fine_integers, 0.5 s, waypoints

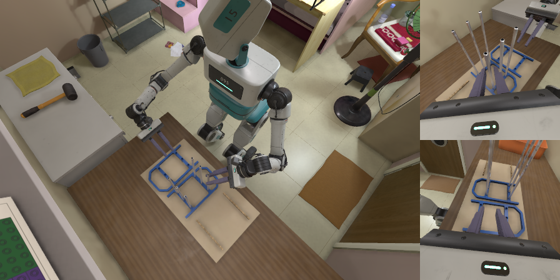R 521 -42 130, 3 77 -64, 100 -4 0, 34. L 508 229 225, 54 -53 -65, -70 -71 0, 23. Base. Camera 697 390 1162, -32 -28 -91, -67 75 1
52135,-4161,13002,-17321,-16702,-8139,3417,50750,22914,22494,24060,-9811,11009,2316,0,0,0

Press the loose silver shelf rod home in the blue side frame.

58938,-3065,7935,-17838,-17214,-7640,3417,50694,22889,32744,22550,-10620,11582,2316,-2,-1,-1
